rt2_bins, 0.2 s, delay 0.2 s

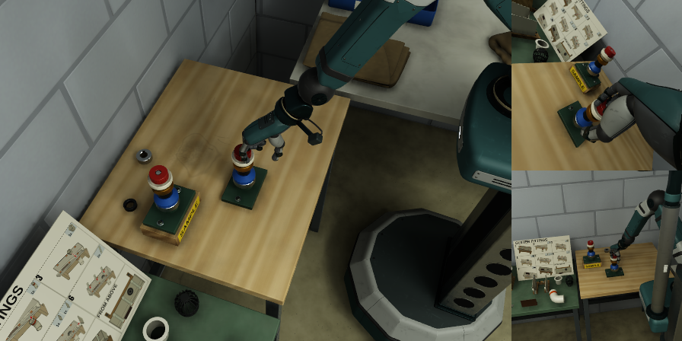R 551 256 157, 0 0 -100, 90 44 0, 32, tips 15 15 124, 17 80 126, 7 43 74. Camera 300 849 1031, 23 -52 -82, -92 -39 -2

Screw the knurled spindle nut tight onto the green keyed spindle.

0 131 129 128 128 128 128 155 128 128 128 127 127 128 128 128 128
